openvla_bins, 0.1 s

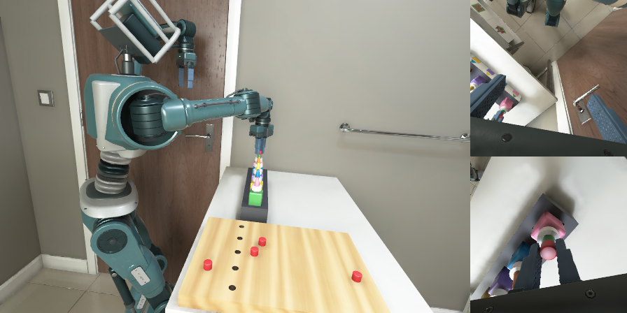R 111 -24 1195, -7 95 29, 72 -16 68, 20. L -205 -299 1090, -7 95 29, -47 -29 84, 110. Base. Camera 479, 7 -95 -29

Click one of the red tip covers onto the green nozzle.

128 128 128 128 128 128 76 128 128 128 128 128 128 255 128 128 128
